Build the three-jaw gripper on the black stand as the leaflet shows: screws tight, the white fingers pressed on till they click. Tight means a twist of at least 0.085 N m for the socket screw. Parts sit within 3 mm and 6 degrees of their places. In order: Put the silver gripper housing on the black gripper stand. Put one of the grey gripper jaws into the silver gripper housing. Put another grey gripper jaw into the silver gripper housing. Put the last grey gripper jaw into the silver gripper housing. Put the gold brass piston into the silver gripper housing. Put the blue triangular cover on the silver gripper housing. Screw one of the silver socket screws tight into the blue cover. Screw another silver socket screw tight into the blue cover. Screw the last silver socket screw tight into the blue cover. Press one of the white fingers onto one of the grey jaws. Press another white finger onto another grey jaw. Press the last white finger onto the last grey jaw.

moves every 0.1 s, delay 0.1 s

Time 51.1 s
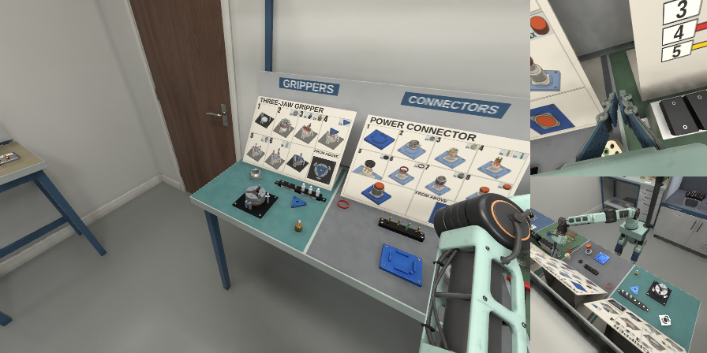C536 R698637352536574556584500446007e586571305

hold
hold
R495493492
R490486483
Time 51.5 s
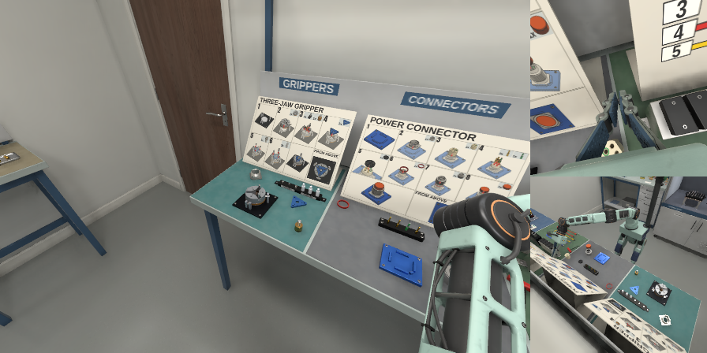C536 R698637352536574557584500446007e586571305

R487481479
R486482479
R484482477499500500500e484482501
R481481477e482482501
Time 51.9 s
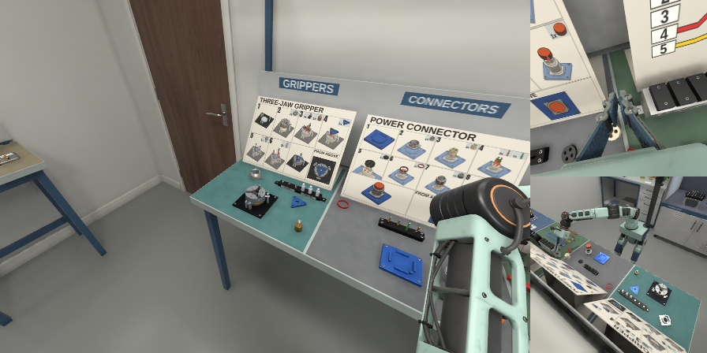C536 R691629341537574557584500446007e578561305

R471481484
R461484491500499501500
R452489501
R450494509e455484504
